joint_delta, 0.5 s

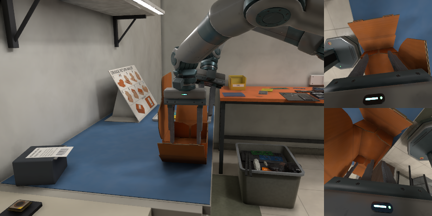R joints 117 28 -131 110 -53 27 -57, 578 -23 131, 5 55 -83, -94 -26 -23, 30. L joints 108 27 -122 94 -74 67 -31, 636 153 82, 0 0 -100, 100 0 0, 74. Torso joints 647. Base. Camera 562 947 374, 18 -96 -23, -98 -18 -2

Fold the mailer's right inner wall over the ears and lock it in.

R505595553502441588268500 L488497493496486486502504 T499 B500500500
